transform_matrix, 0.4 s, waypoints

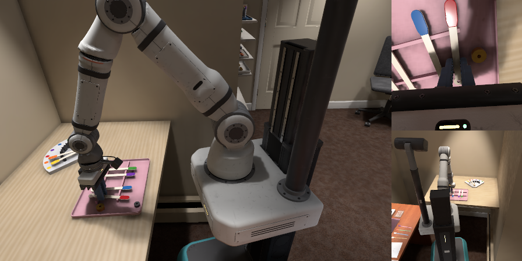R 480 -74 27, -1 0 -100, 35 94 0, 12. Base. Camera 303 566 615, -20 -84 -51, -97 24 -2
matrix: -0.938 0.347 -0.005 0.480 0.347 0.938 0.000 -0.074 0.005 -0.002 -1.000 0.027; gripper: 0.012
base: 0.000 0.000 0.000

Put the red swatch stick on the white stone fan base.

matrix: -0.938 0.347 -0.005 0.480 0.347 0.938 0.000 -0.074 0.005 -0.002 -1.000 0.034; gripper: 0.000
base: 0.000 0.000 0.001
